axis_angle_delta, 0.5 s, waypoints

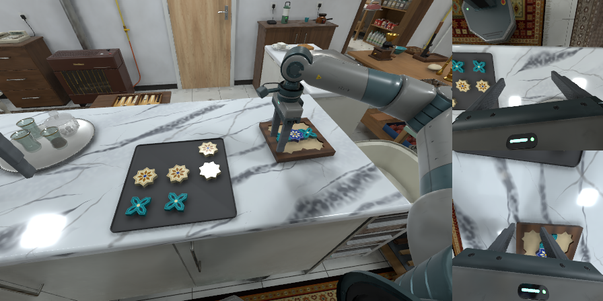R 552 -339 981, 0 0 -100, 98 -21 0, 69. L 503 378 1102, 0 0 -100, 0 100 0, 128. Base. Head -17 44. Camera 133 -24 1414, 68 -21 -70, -29 -96 0

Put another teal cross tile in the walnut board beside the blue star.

right position: -5.7 20.0 0.0; rotation: 0.11 0.03 -0.99 4.4
left position: 0.0 0.0 0.0
base: 0.0 0.0 0.0
head: 0.1 0.0
